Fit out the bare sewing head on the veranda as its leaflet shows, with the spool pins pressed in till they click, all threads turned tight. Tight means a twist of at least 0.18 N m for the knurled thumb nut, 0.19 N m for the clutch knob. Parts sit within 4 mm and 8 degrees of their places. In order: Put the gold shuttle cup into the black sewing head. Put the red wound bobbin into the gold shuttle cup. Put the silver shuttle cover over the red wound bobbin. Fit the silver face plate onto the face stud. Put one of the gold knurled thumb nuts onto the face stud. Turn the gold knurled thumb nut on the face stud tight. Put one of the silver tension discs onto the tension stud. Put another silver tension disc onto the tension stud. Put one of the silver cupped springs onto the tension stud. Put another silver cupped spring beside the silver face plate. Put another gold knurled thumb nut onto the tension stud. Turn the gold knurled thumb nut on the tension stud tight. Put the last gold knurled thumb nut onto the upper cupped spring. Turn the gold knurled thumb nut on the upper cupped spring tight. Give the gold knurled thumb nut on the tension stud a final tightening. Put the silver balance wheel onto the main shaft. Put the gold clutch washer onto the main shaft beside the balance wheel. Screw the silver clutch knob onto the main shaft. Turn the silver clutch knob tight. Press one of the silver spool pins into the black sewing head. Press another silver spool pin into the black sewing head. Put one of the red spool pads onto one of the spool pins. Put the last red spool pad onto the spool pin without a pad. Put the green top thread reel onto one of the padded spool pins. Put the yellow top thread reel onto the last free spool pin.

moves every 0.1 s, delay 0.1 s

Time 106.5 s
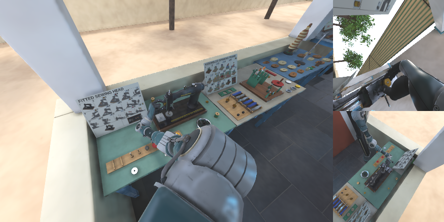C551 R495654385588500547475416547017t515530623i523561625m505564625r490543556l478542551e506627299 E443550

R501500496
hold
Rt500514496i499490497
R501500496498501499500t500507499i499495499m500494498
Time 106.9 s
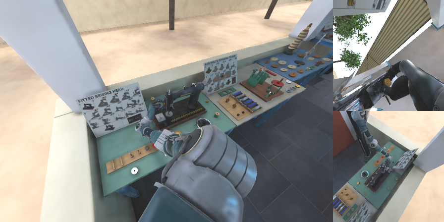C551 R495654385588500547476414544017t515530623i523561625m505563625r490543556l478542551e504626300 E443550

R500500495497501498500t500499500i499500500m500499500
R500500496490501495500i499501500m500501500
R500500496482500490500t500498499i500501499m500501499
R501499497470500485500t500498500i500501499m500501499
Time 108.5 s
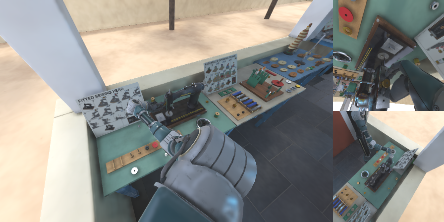C551 R495654384588499547495599512033t515523624i523571625m506571625r490541565l479539560e507626303 E443550

R501498499475501488500r500499501
R501498498
R502498498499500500500
hold
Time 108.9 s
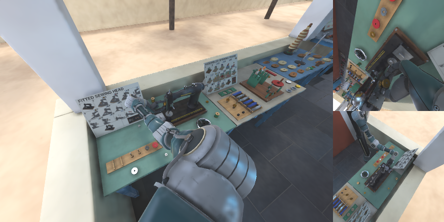C551 R496653384589499547506599490033t515523624i523571625m506571625r490540566l479539560e503621307 E443550

R500499499
Rt500503500i500497500m500496500
Ri500496500m500495500
Rt500503500
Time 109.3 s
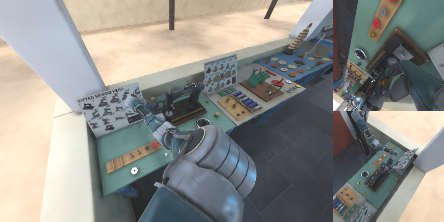C551 R495653384589500546506599489030t515524624i523569625m506569625r490540566l479539560e502621307 E443550

R501500498t500503500i500496500m500495500
Ri500496500m500495500
Rt500498500i500496500m500495500
Ri500496500m500495500
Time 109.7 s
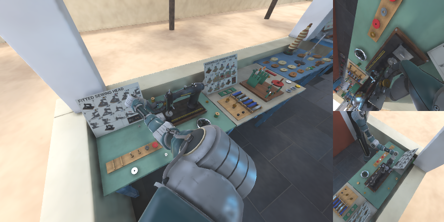C551 R495653384589500547506599490023t515525624i523564625m506563625r490540566l479539560e502621307 E443550

Ri500496500m500495500
Ri500496500m500501500
Ri500496500
Ri500496500
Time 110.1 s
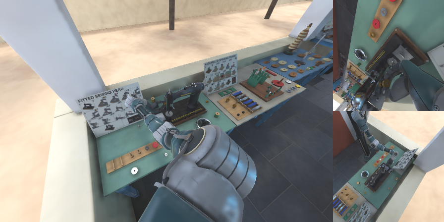C551 R495654384589500547506599490022t515523624i524560625m506562626r490540566l479539560e502621307 E443550

Rt501506499i500498499m500495498l500500499
Rt501512498i499496498m500492498r500500497l501500497
Rt501510498
R500498499506500502500t501511498i499495498m499493498r500500497
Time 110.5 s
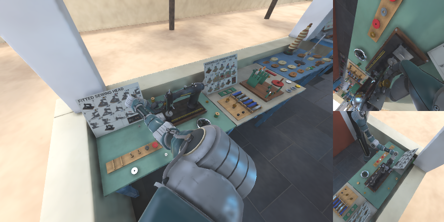C551 R496654384589500546506599490019t515526624i524559625m507561625r490540564l479539557e502621307 E443550

R500498499518500509500t501513497i499494498m499492497r500500497l501500497
R501499499532500516500
R501499498543500521500r500500497
R501499498548500524500t501513496i499493497m500491496r500501497l500500498
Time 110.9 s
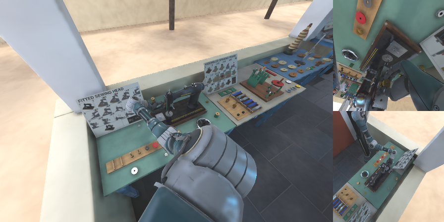C551 R496654384589500546490597521018t515527624i524559625m506561626r490540561l479539555e508626303 E443550

R501499498550499525500t502515496i498492497m500490495l500500498
R501499498551499525500t502517495i498491497m499489495r500501498l500501498
R501499498551500525500t502518495m499487494r500501498
R501499498551500525500l500501499
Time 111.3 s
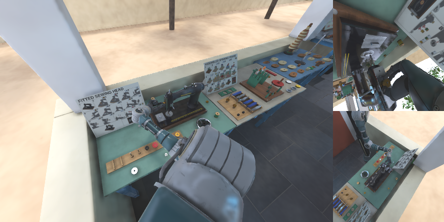C551 R495654385589500546458542581017t514528623i524560625m506562626r490541558l479540552e523634289 E443550

R501500498550500524500t502516495i498489496r499501499l500501499
R501500497550500524500
R501500497550500524500
R501501497548500523500r500501499l500501499
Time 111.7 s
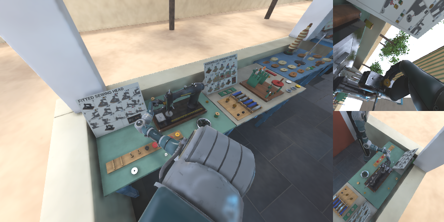C551 R495653385589500546457465583017t514528623i524560625m506562626r490541557l478541551e523634290 E443550

R501501497542500520500
R501501497536500518500
R501501497530501516500
R501501497519501510500
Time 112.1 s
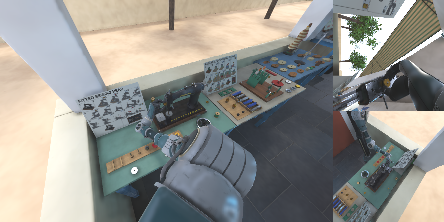C551 R495653385588500547471421554017t514528623i524560625m506562626r490542556l478542551e512630296 E443550

hold
hold
hold
R501501496498501499500t501508498i499495498m500493497
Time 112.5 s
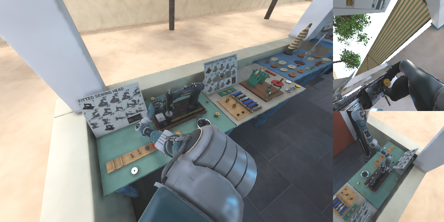C551 R495653385588499547476414544017t514528623i524560625m506562626r490542556l478542551e505627300 E443550

R500501496495501497500t499500500i500499500m500499500
R501502496486501493500t500499500i500501500m500501500
R501501497477501489500t500498500i500501500m500501500
R501501497465501483500t500497500i500501499m500501499
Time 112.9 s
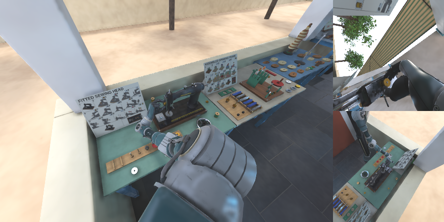C551 R495653385589500547471422555021t514528623i524563626m506565627r490542556l478542551e509629298 E443550

R501500498456501477500t500497500i499501499m500501499
R501500498452500475500t500495501i499508500m500507499r500500503l500499503
R501499498451499475500t501497501i499508500m500507499r500499504
R500499498451499475500i500506500m500505499r500498507l501498506e506502493
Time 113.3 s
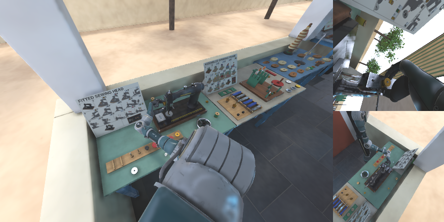C551 R495654385589500545456480587030t514523624i523568625m506569626r490542557l478541552e522634290 E443550

R500499498451500475500i500501500m500501500l500499503
R500499499450500475500m500499500r500500504l500500503
R500499499449500475500r500500502l500500502
R500498499449500474500m500499500r500500502
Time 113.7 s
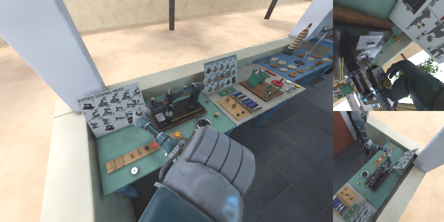C551 R495654385589500546462556574034t515522624i523571625m506572625r490541564l478540557e520634289 E443550

R500498498449500474500r500500502
R501498499448500475500l501500501
R502499499449500475500r500500501
R502498499463500482500
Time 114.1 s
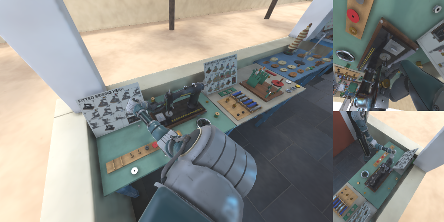C551 R495654385588499547494599513034t515522624i523571625m506571625r490540566l479540558e508628300 E443550

R501498499483501492500l500499501
R501498498
hold
hold
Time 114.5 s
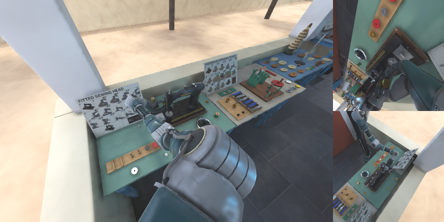C551 R496653384589500546506599489034t515522624i523571625m506571625r490540566l479539559e501622306 E443550

hold
Rt500504500i500496500m500496500
Rt500505500i500495500m500495500
Rt500505500i500495500m500495500
Rt500501500i500495500m500495500
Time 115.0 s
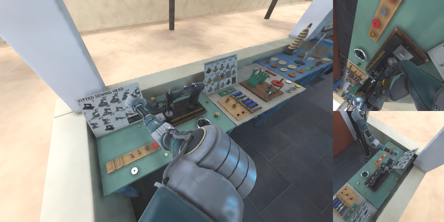C551 R496653385589500546506599490028t515525624i523568625m506568625r490540566l479539559e501622306 E443550

Rt500499500i500495500m500495500
Ri500495500m500495500
Ri500495500m500495500
Rm500501500
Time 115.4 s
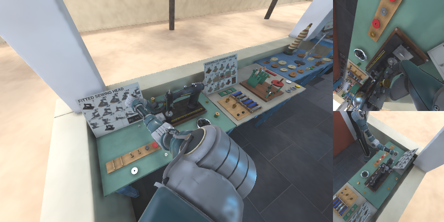C551 R496654384589500546505599490022t515524625i524561626m506562626r490540566l479539559e501622306 E443550

Rt501508499i500497499m500497499r500500499
Rt501516496i499494497m500494497r500500497l501500498
R501499499504500502500t501516496i499493497m500492497
R500499499517500508500t501516496i498492498m499491497r500500497l501500497
R500500498531499515500i498492498r500500497l501500497
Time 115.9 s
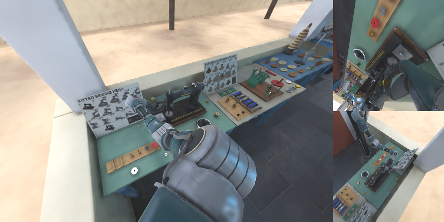C551 R496653385589500546503600494019t515527624i524560625m507562625r490540564l479539558e502622306 E443550

R501500498542499521500r500500497
R501499499548500524500t501517495i499491497m500491496r500500497l500500498
R500499499550500525500t502519494m500490495r500500497l500500498
R500499499551500524500t503521493i499490496m500488494l500500498
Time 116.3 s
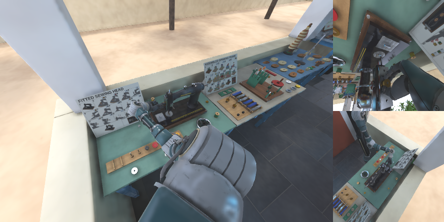C551 R496654385589500546470575558018t514528624i524559625m506562626r490540560l479539554e516632292 E443550

R501499498551499524500i498490496r500501497l500501498
R500499498551499524500t502520494
R500499498550499524500l500501499
R500499498549500524500
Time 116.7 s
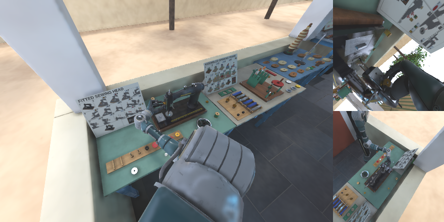C551 R495654385589500546455515588017t515529624i524559625m507563626r490541557l479540552e523635287 E443550

R501499498550500524500m499486494r499501499l500501499
R501499498549500524500
R501499497543500521500
R501500497536501518500r500502499l500501499
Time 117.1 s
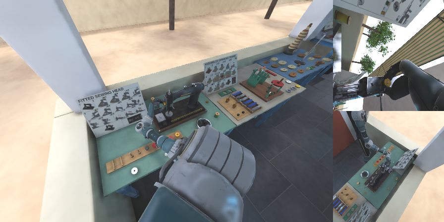C551 R495654385588500547462442572017t515530624i524560625m507563626r490542556l478541551e519633291 E443550

R501500497531501515500
R501500497520501510500
R501500496509501504500
hold
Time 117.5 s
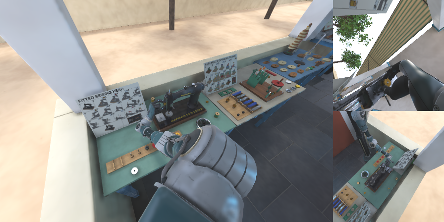C551 R495653385588500547475414545017t514530624i524560625m507563626r490543555l478542550e506627299 E443550

hold
R500500496497501499500t502515496i498491497m499487495
R500500496494501497500t501506499i499497499m500495498
R500500496487501493500t500499500i500501500m500501500
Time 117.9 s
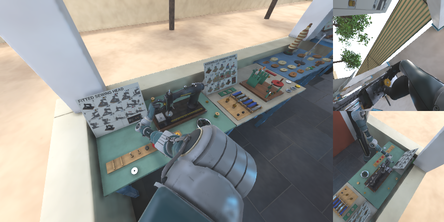C551 R495653385588500547474416547018t515529624i524560625m507563626r490543555l478542550e506628298 E443550

R500501496478501489500i500501500
R501500497465501482500t499498500i500501500m500501500
R501499498456501477500t499498500i500501500m500501500
R501499498452500475500t500495500i500505499m500505499r500499501l500500501
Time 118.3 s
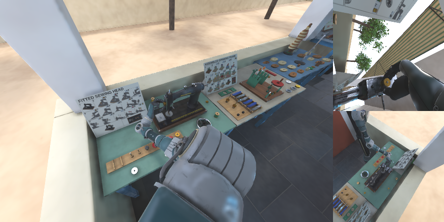C551 R495654385589500546462444574022t515528624i525563626m507566627r490543555l478542550e516632293 E443550

R501499498451500475500t500495500i499509499m500506499r500498504l500498504e518504488
R500499498451500474500t500497500i499507500m500504499l501497504
R500499499451500475500i499503500r500499506l501499503e496499504
R500499499450500475500l501500502
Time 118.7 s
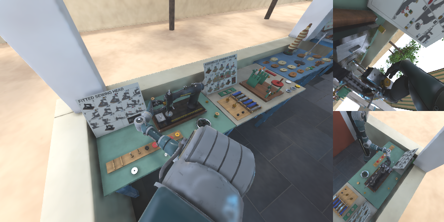C551 R495654385589499546455519587033t515523624i524571625m507572625r490541559l478539554e523635288 E443550

R500498499449499475500l500500502
R500498499449500475500m500499500r500500502
R500499498449500474500r500500502l500500502
R501498499448500474500r500500502
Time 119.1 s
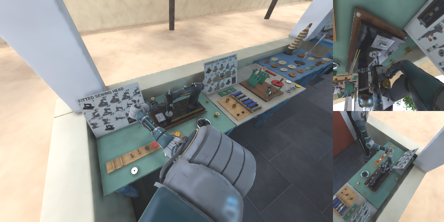C551 R495654385589499546476584548033t515523624i523571625m507571625r490541563l478539556e515632293 E443550

R502499499449500475500r500500502l501500502
R502498499463501482500
R501498498483501492500r500499501
R501498498l500500501
